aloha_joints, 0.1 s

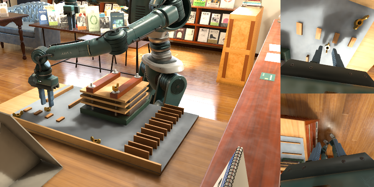R joints 79 65 -66 118 93 -105 -97, 389 -284 264, 0 0 -100, -51 -86 0, 42. L joints 71 16 -78 42 73 -80 66, 611 189 52, 0 0 -100, 65 -76 0, 32. Torso joints 488. Base. Camera 705 1350 603, -37 -83 -42, -91 40 2
[1.232, 0.288, -1.366, 0.739, 1.275, -1.402, 1.155, 0.29, 1.387, 1.130, -1.150, 2.061, 1.618, -1.832, -1.691, 0.38, 0.488, 0.000, 0.000, 0.000]

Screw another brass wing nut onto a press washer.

[1.205, 0.261, -1.364, 0.682, 1.263, -1.365, 1.129, 0.29, 1.387, 1.131, -1.150, 2.061, 1.618, -1.832, -1.691, 0.38, 0.488, 0.000, 0.000, 0.000]
